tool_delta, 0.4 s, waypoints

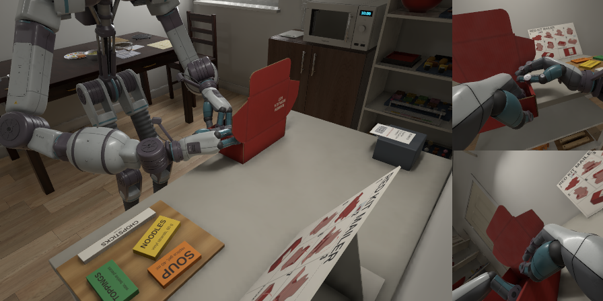R 5 477 844, 69 12 71, 71 -29 -64, 7, tips 29 47 153, 30 73 154, 7 75 155. L -52 534 911, -13 90 -41, -76 17 62, 0, tips 22 -50 153, 30 -68 155, 6 -68 154. Base. Camera 565, -1 54 84, 100 2 0

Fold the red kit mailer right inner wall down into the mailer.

R486497501500500501505t484493501m499497499 L500499501500499502500t503474489i499519491m500511495
